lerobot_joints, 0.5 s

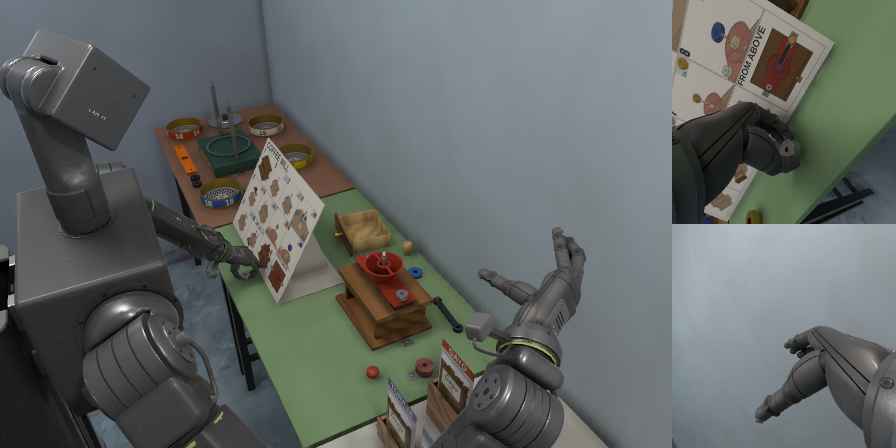R joints 25 38 19 109 98 -54 34, 523 -287 620, 26 96 -6, 89 -21 41, 81, tips 13 -10 103, 18 89 104, 3 90 105, -11 90 102, -24 88 86. L joints -6 63 -39 64 -34 -1 87, 352 570 19, 4 29 -96, -99 12 0, 23, tips 13 -21 105, 20 -55 106, 5 -58 105, -8 -34 55, -18 -32 50. Torso joints 865. Base. Camera 111 -697 1058, 31 76 -57, 91 -41 -5
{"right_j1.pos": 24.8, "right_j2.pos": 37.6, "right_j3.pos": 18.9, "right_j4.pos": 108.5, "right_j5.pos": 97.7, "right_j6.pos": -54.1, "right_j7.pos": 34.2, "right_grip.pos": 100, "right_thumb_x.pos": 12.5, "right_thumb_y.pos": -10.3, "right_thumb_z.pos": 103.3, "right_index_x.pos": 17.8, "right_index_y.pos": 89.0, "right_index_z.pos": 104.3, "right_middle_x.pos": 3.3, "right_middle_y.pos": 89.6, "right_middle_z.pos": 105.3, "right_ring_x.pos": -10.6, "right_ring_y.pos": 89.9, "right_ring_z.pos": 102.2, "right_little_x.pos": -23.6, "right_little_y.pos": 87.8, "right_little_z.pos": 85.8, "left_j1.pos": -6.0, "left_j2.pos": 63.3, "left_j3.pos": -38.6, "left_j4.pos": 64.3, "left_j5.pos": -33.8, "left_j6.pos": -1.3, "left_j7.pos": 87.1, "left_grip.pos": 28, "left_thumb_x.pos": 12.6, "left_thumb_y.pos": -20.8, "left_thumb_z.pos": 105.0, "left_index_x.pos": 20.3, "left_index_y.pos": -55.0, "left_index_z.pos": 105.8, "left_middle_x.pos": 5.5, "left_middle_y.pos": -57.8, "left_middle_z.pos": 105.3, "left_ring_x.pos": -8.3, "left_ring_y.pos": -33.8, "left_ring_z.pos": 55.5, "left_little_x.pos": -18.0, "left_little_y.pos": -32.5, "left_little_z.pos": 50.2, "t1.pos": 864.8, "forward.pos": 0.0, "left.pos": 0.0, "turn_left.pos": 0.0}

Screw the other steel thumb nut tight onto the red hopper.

{"right_j1.pos": 24.8, "right_j2.pos": 37.6, "right_j3.pos": 18.9, "right_j4.pos": 108.5, "right_j5.pos": 97.7, "right_j6.pos": -54.1, "right_j7.pos": 34.2, "right_grip.pos": 100, "right_thumb_x.pos": 12.5, "right_thumb_y.pos": -10.3, "right_thumb_z.pos": 103.3, "right_index_x.pos": 17.8, "right_index_y.pos": 89.0, "right_index_z.pos": 104.3, "right_middle_x.pos": 3.3, "right_middle_y.pos": 89.6, "right_middle_z.pos": 105.3, "right_ring_x.pos": -10.6, "right_ring_y.pos": 89.9, "right_ring_z.pos": 102.2, "right_little_x.pos": -23.6, "right_little_y.pos": 87.8, "right_little_z.pos": 85.8, "left_j1.pos": -6.0, "left_j2.pos": 63.3, "left_j3.pos": -38.6, "left_j4.pos": 64.2, "left_j5.pos": -33.8, "left_j6.pos": -1.3, "left_j7.pos": 87.1, "left_grip.pos": 8, "left_thumb_x.pos": 13.5, "left_thumb_y.pos": -34.4, "left_thumb_z.pos": 100.5, "left_index_x.pos": 18.8, "left_index_y.pos": -48.4, "left_index_z.pos": 103.4, "left_middle_x.pos": 4.6, "left_middle_y.pos": -51.9, "left_middle_z.pos": 103.2, "left_ring_x.pos": -8.3, "left_ring_y.pos": -33.8, "left_ring_z.pos": 52.2, "left_little_x.pos": -17.0, "left_little_y.pos": -33.5, "left_little_z.pos": 46.8, "t1.pos": 864.8, "forward.pos": -0.1, "left.pos": -0.1, "turn_left.pos": 0.0}
